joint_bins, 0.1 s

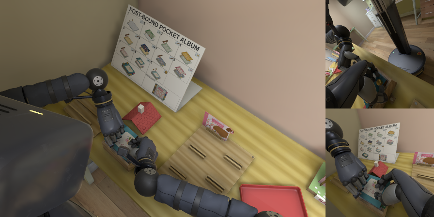R joints 47 24 -97 114 -9 -60 133, 405 102 89, 8 70 -71, 100 -10 2, 9, tips 15 35 124, 23 58 126, 7 60 126, -10 40 66, -21 39 60. L joints 41 44 -56 93 94 -89 -93, 411 194 69, 1 0 -100, 65 76 0, 16, tips 19 -24 107, 18 -67 108, 6 -44 74, -10 -40 66, -21 -40 59. Torso joints 767. Base. Camera 61 -177 896, 54 26 -80, 45 -89 2

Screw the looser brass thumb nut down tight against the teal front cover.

128 128 128 129 128 127 128 23 128 128 128 128 128 128 128 128 128 128 128 128 128 128 128 125 131 131 132 128 134 136 64 130 124 128 128 128 128 128 128 128 128 128 128 128 128 128 128 128 128 128
